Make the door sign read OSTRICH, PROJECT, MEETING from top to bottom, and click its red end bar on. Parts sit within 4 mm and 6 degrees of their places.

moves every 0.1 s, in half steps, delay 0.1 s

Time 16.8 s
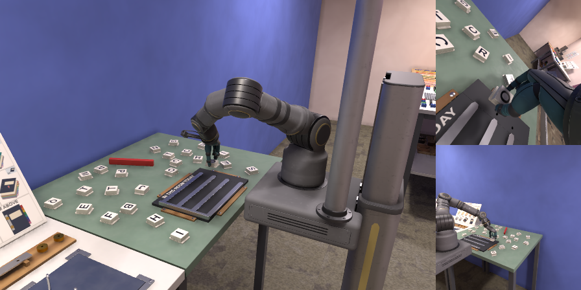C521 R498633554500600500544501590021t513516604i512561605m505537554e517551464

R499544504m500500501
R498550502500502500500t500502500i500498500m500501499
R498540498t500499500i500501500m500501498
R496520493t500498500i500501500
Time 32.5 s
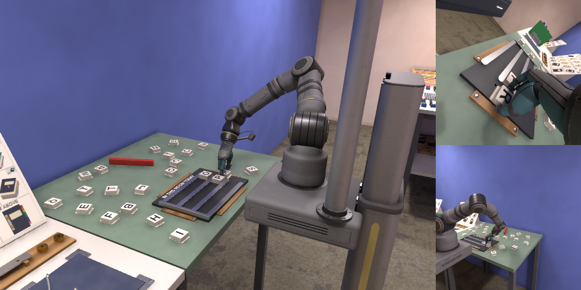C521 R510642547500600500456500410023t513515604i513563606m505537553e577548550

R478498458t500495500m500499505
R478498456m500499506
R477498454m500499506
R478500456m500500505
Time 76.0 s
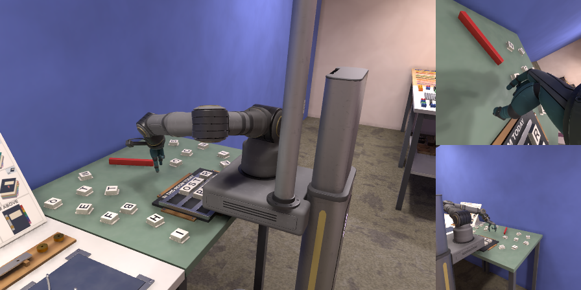C521 R443634542504600500498500600031t513509604i513569605m506537562e496566460

R341500503495452532500
R341500503493452532500
R341500505491452533500
R341504505491452533500
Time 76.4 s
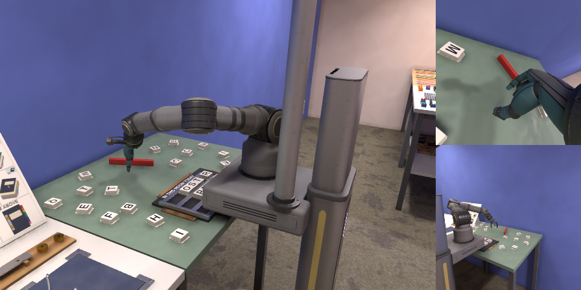C521 R416634542488599495470501595031t513509604i513569605m506537562e487563470

R341510505489452531500e444490605
R351518505488456527500
R380526504487464523500
R417528504489476517500
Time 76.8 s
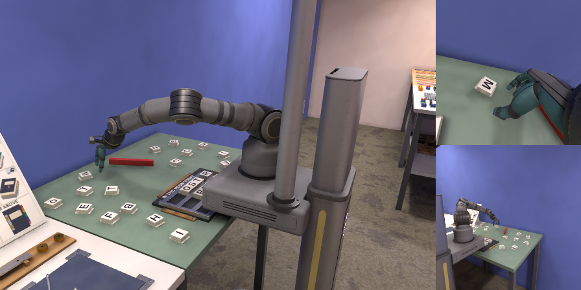C521 R390637541476596484447501585031t513509604i513569605m506537562e478564487

R456518504
R482508502497494507500
hold
hold
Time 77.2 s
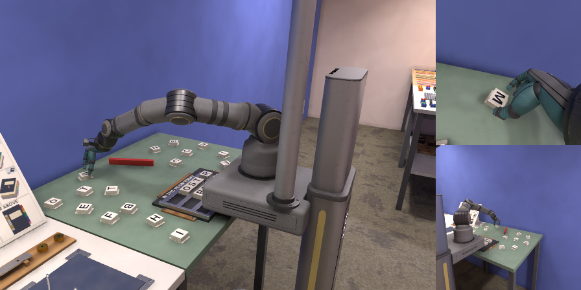C521 R385640542473594480442500581031t513509604i513569605m506537562e476566493

R500500502
R498502502
R496512501500498500500
R496522499t500504500i500496500
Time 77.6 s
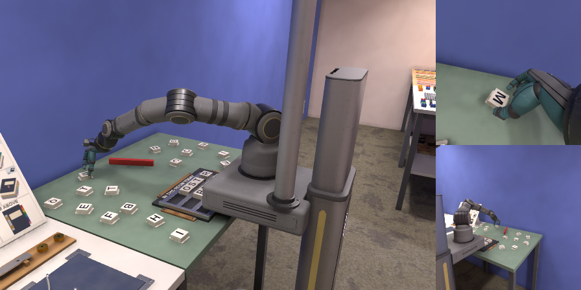C521 R384640541472594480442500581031t513509604i513569605m506537562e476565493

R495526497t500505500i500495500
R495522497t500505500i500495500
R495514497t500504500i500495500
Rt500504500i500496500
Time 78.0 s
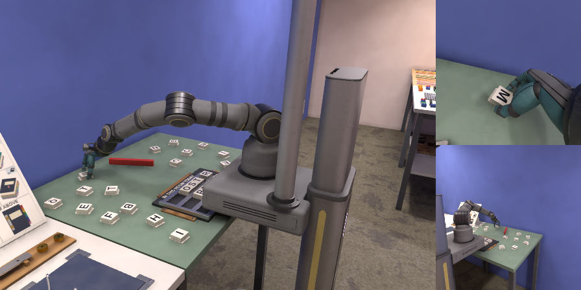C521 R383644541472594480441500581023t513514604i513563605m506537562e475568494

Rt500502500
R500494502t501515497i502485497m500500498
R500476502t502530491i504471490m500500497
R507460503500496500500t503535487i505467486
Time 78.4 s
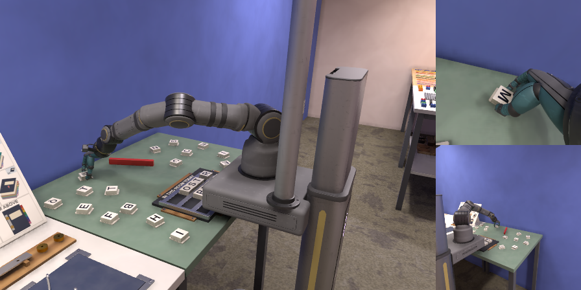C521 R383644541472594480441500581018t513517604i513560605m506537561e475568494

R528452506498486500500t502528490i504472489m500500497
R552456511498472500500t502523493i504477492m500500497
R582464517498458498500t501517496i501483495
R598470517500446498500t502512498i498487497m500500497
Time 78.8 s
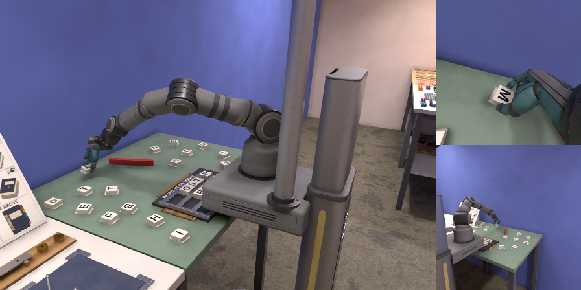C521 R388637542474594477434500575018t512518604i515560605m506537558e477559496

R617478517500436500500t503508499i499491498
R629486518500428500500t502506499i500493499m500500498
R638492522500422500500t501505499i500495499m500501499
R642496521500420500500t500505499i500496499
